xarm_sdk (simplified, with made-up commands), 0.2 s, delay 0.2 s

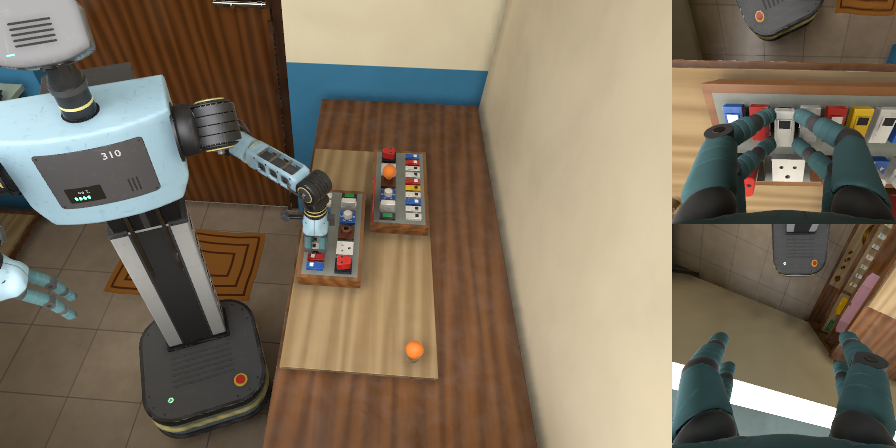R 379 -130 427, 0 0 -100, 0 100 0, 112, tips 19 -66 131, 19 66 131, -19 66 131, -19 -66 131. L 117 430 76, 1 0 -100, -93 37 -1, 16, tips 19 17 130, 19 -15 130, -19 -16 130, -19 17 130. Base. Camera 926 226 1132, -62 20 -76, 30 95 0
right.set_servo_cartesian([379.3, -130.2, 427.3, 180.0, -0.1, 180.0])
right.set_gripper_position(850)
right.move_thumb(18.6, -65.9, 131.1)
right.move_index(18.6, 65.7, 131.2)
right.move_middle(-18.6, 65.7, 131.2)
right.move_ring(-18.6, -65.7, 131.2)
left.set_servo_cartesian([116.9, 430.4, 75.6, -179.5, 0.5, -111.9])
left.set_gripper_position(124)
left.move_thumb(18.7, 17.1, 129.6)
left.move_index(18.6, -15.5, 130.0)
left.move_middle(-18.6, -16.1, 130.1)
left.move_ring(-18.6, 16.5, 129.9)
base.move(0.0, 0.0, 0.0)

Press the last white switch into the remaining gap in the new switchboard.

right.set_servo_cartesian([379.2, -130.3, 427.3, 180.0, -0.1, 180.0])
left.set_servo_cartesian([117.4, 430.5, 76.0, -179.4, 0.5, -111.9])
left.set_gripper_position(263)
left.move_thumb(18.7, 26.5, 130.1)
left.move_index(18.6, -26.4, 130.6)
left.move_middle(-18.6, -25.3, 130.8)
left.move_ring(-18.6, 25.6, 130.6)
